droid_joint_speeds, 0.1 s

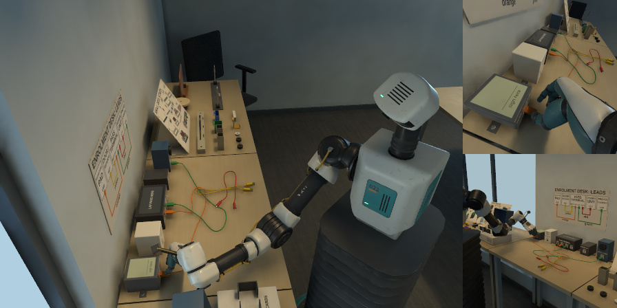R joints 40 11 62 -34 -99 127, 549 -464 57, 35 -26 -90, -65 -76 -3, 14, tips 14 26 124, 15 67 125, 6 43 69, -10 41 62, -21 40 56. Torso joints 305. Base. Camera 902 224 1048, -57 -59 -58, -71 70 -1

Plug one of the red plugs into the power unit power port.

[-0.25, 0.06, 0.60, 0.04, -0.30, -0.18, 0.86, 0.000, 0.000, 0.000, 0.000, 0.000, 0.000, 0.000, -0.005, 0.016, 0.000, 0.000, 0.000, -0.006, 0.001, 0.009, 0.000, 0.000, 0.000, 0.00]
